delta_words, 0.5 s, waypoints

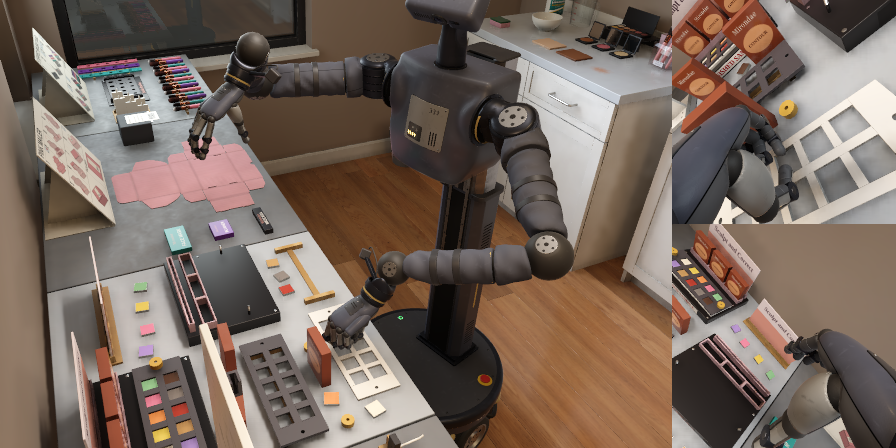R -246 631 1233, 0 100 0, -76 0 -65, 96, tips 15 -12 123, 21 106 124, 4 106 125, -13 107 122, -28 104 102. L 31 1001 990, 0 100 0, 92 0 40, 3, tips 17 -33 106, 18 -60 107, 6 -43 74, -10 -40 66, -22 -39 59. Base. Camera 1019, 1 56 83, 100 -1 0

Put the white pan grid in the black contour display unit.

R right 0 L right 9 up 6 near 1 tipaway 0 open 1t500500500i500500500m500500500r500500500l500500500
